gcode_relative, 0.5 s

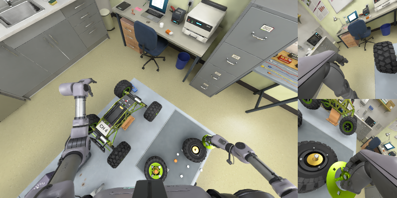R 166 -492 898, 0 -1 -100, 75 66 -1, 25, tips 15 25 124, 22 64 125, 5 64 125, -12 42 56, -28 39 52. L 593 424 1073, 0 0 -100, -100 0 0, 96, tips 15 12 123, 26 -105 124, 5 -106 125, -16 -106 122, -40 -102 103. Base. Camera 216 -2 1773, 36 -1 -93, -4 -100 0

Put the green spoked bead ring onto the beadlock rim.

T1 G91 G1 X-49.9 Y77.8 Z-2.8 A-0.1 B-0.1 C42.0 S9.7
